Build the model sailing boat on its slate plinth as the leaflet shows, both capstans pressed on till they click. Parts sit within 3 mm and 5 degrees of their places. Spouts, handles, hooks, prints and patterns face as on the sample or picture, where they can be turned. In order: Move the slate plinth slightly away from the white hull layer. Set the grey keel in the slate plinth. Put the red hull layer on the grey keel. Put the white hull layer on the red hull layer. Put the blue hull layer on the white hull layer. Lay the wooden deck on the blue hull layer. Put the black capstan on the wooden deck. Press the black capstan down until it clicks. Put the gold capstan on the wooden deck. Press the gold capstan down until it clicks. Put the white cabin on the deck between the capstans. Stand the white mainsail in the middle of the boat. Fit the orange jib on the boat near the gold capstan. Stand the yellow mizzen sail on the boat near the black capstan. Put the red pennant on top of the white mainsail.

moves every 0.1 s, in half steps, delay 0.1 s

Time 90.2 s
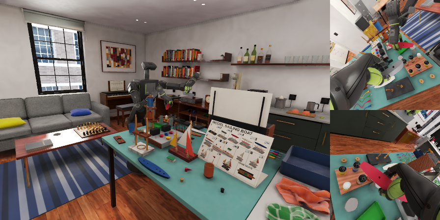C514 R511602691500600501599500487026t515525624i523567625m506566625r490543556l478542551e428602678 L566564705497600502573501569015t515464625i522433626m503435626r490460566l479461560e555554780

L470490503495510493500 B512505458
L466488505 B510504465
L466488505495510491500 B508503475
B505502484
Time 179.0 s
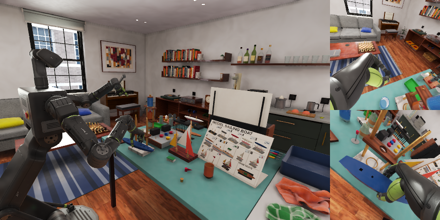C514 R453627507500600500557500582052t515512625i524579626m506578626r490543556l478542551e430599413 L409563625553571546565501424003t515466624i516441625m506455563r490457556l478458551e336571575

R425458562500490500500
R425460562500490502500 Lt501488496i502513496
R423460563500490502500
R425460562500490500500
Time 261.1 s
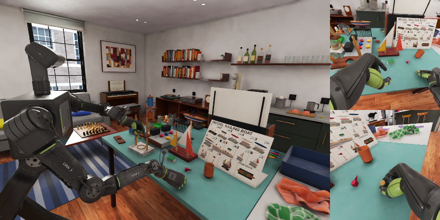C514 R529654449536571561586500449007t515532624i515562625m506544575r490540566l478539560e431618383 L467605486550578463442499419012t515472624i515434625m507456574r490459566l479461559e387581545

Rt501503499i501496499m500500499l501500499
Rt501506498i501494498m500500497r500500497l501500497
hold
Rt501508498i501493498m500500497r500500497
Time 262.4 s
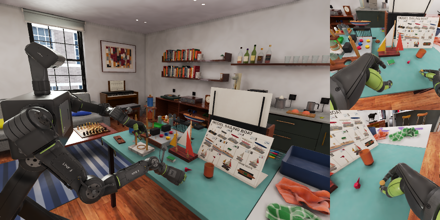C514 R529648449536571561586500449004t515534624i516560625m507544566r491541559l479540553e431618382 L471608488549580464442499419028t515483624i515423625m506456574r490459566l479461559e388581545

R459410494500506500500i501492498e510494470 L566546532507498507500
R443412495500508500500t501509498i501491498m500501498r500501499e493504483 L568550534507498507500
R437410496500508500500t501510497i501489497l500501499e491506495 L570550536507498507500
R436410494500508500500t502512496i502488496m500501498r500501498e495504505 L570550536507498509500
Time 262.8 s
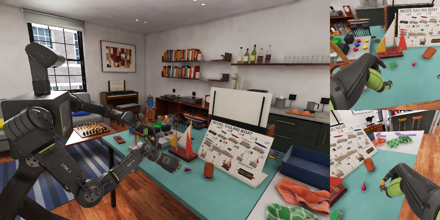C514 R520629448539570559583499445004t515534624i516560626m507545565r490542558l478541553e433617376 L486619495544584468443499418029t515484624i515423625m506456574r490459566l479461559e392583541

R436410494500510502500t502513496i502487496l500501499e500502512 L573550537507496509500
R438412493500510502500t502515495i503486495m500500499e515490508 L572550535507496507500
R439410495500510500500i502486495r500501499e527480506 L572550535509498507500
R441414495500508500500e525478516 L565548530509498507500
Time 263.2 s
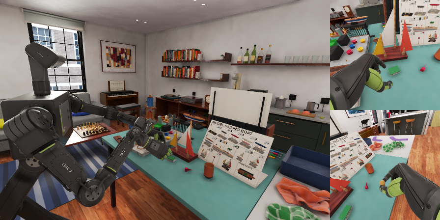C514 R506610446543570556579500439003t516534624i516560626m507545563r490543556l478542552e433617377 L502631503539588473445499417029t515484624i515423625m506456574r490459566l479461559e401584534

R444422494500508500500e518482527 L554550522507498505500
R453434495500506500500 L538544512
R469454497500504500500 L519532503
R484474499 L506516497
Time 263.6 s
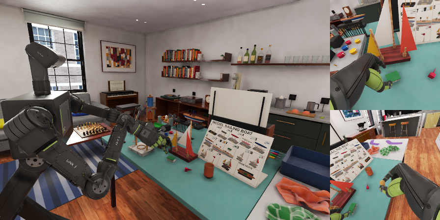C514 R496595445546570554576500435003t516534624i516559625m507545563r490543556l478542551e437613381 L512641508536591477445500416029t515484624i515423625m506456574r490459566l479461559e409585524

R492488499t501510497i502490497l500500499 L499506496
Rt500506498i501494498
Rm500500501r500499501l501499500
Rl501499501
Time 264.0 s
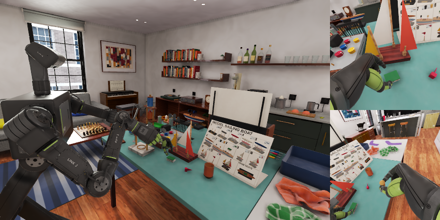C514 R495593445547570554576500435004t516534624i516560626m507545563r490543556l478542551e438613383 L513643507536590477445501416029t515484624i515423625m506456574r490459566l479461559e409586522

Rm500499502r500499502
L498496498
L498494498
L498494498
hold
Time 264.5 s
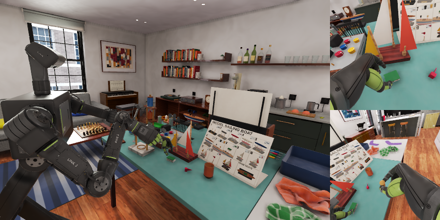C514 R495593445547570554576500435004t515534624i516560625m507544565r490542558l478541552e438613383 L513643507536590477445501416029t515484624i515423625m506456574r490459566l479461559e409586522

hold
L502508498
L504520497
L507532495
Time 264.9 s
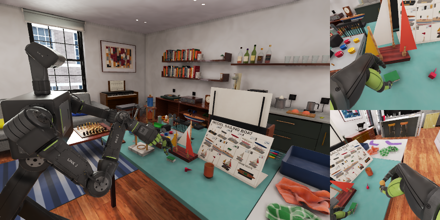C514 R495593445547570554576500435004t515534624i516560625m507544565r490542558l478541552e438613383 L513643507536590477445501416029t515484624i515423625m506456574r490459566l479461559e410587522

L509538493
L507534493500500500500
L505524495
L502512498
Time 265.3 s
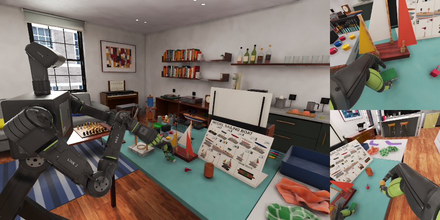C514 R495593445547570554576500435004t515534624i516560625m507544565r490542558l478541552e438613383 L515651506536591477445501416029t515484624i515423625m506456574r490459566l479461559e411590516

hold
hold
hold
Lt500494500i500505500
hold
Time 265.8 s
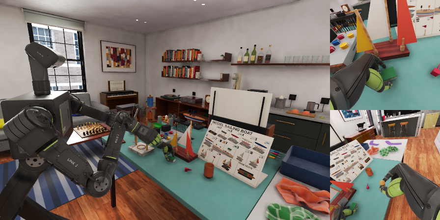C514 R495593445547570554576500435004t515534624i516560625m507544565r490542558l478541552e438613383 L515653506536591477445501416029t515484624i515423625m506456574r490459566l479461559e412590515

Li500505500
Lt500496500i500505500
Lt500497500i500505500
Lt500497500i500505500
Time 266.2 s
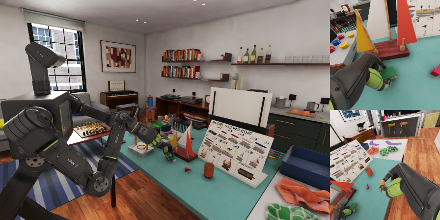C514 R495593445547570554576500435004t515534624i516560625m507544565r490542558l478541552e438613383 L515653506536591477445501416021t515478624i515428625m506456574r490459566l479461559e412590515

Li500503499
Lt501493498i501507498m500500498r500500498l500500498
Lt501489497i502511497m500500497r500500497l501500497
Li501510498m500500497
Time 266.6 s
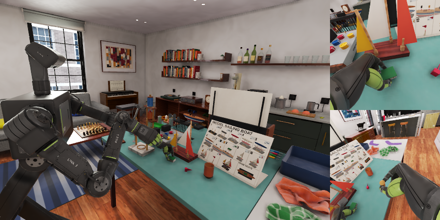C514 R495593445547570554576500435004t515534624i516560625m507544565r490542558l478541552e438613383 L515653506536591477445501416019t515477624i515430625m506456574r490459566l479461559e412590515

Lt500489498i501510498m500500497r500500497l501499497
Lm500500497r500500497
Lm500500497l500500498
Lm500500497r500500497l500500498
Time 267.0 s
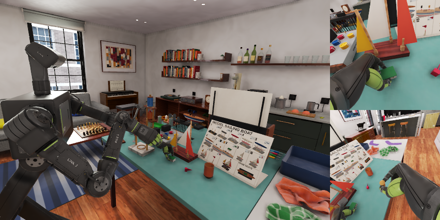C514 R495593445547570554576500435004t515534624i516560625m507544565r490542558l478541552e438613383 L515653506536591477445501416016t515475624i516432625m507456570r490459562l479460555e412590515

hold
L498492498t501491498m500500497r500500497l500499498
L498482498
L496462499m500500497r500499498l500499498e500482516
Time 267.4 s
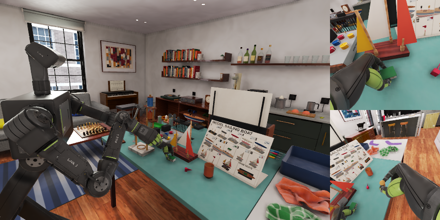C514 R495593445547570554576500435004t515534624i516560625m507544565r490542558l478541552e438613383 L515652506536591477445501416016t515475624i516431625m507456566r490460559l479460553e412590515

Rt502507498l500500501 L492440499e498474529
L473430498498498498500e483478545
L444434494497498494500m500499498r499499499l500499499e459490563
L422442492495496491500e444496569
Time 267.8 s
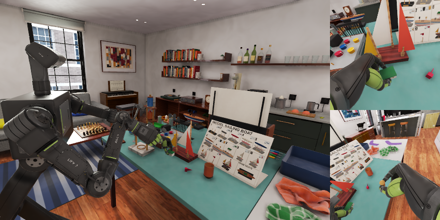C514 R495593445547570554576500435004t516534624i516560625m507544565r490542558l478541553e438613383 L512640505537590477446501416016t515475624i516431625m507456564r490459557l479459551e410586522

L412446492493494491500e439498566
L409448490495494491500r500499499e440498558
L409450490495496491500e441496550
L411450490493496491500e442492545
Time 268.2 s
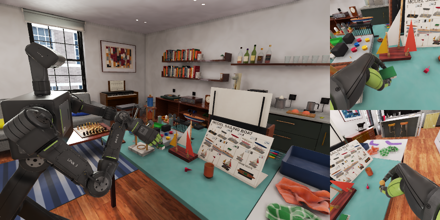C514 R495593445547570554576500435004t516534624i516560625m507544565r490542558l478541553e438613383 L493628504545586475450502414017t515475624i516431625m507455562r490458556l478458551e397585536

L411450490493496491500
L411450490495496493500
Rt500507499i501493498 L411448490495494493500
L418450491495494491500
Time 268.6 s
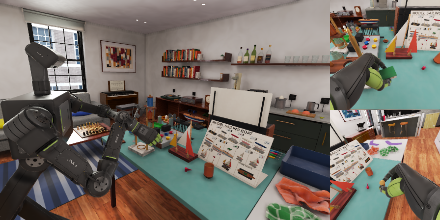C514 R495593445547570554576500435004t516534624i516560625m507544565r490542558l478541553e438613383 L474617502552581473453501412017t515475624i516431625m507455562r490457556l478458551e385584545

L424456492495496491500e455484525
L440466491495498495500
L458476492497498496500
L477488495
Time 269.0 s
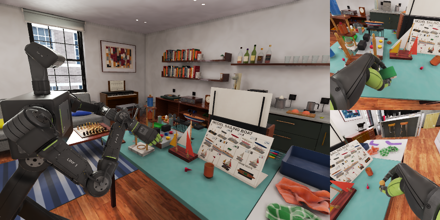C514 R495593445547570554576500435004t516534625i516560625m507544565r490542558l478541553e438613383 L460608500557577472455500410017t515475624i516431625m507455562r490457556l478458551e376581550

L491494497
hold
hold
Lt502491498r500499500
hold
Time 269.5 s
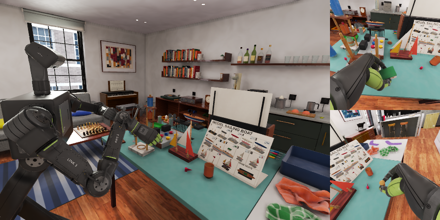C514 R495593445547570554576500435004t516534625i516560625m507544565r490542558l478541553e438613383 L458608500558577472456500410017t515475624i516431625m507455562r490457556l478458551e374581551

L499498496
hold
L500498498
hold
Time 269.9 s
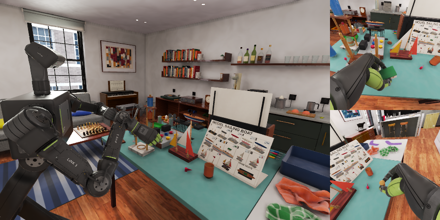C514 R495593445547570554576500435004t516534625i516560625m507544565r490542558l478541553e438613383 L458608500558577472456500410017t516475624i516431625m507455562r490457556l478458551e374581551

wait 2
B499503500
B497507500
B494512500
B492517500
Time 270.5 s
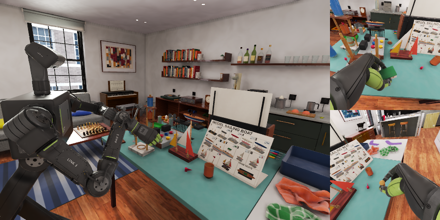C514 R494593446546570554576500435004t516534625i516560625m507544565r490542558l478541553e437613384 L458608501557577472456501410017t516475624i516431625m507455562r490457556l478458551e373581552

B489523500
B487527500
B485532499
B483536499
